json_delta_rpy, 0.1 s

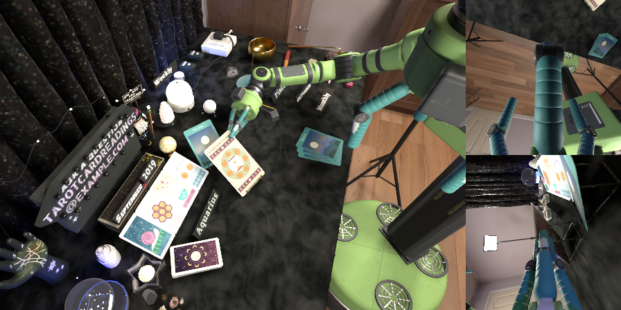R 531 -379 91, 75 64 -17, 24 -50 -83, 4. L 477 18 456, 0 0 -100, 0 -100 0, 102. Camera 733 127 715, -23 -56 -80, -91 40 -2

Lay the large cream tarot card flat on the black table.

{"right": {"grip": 0.00}}
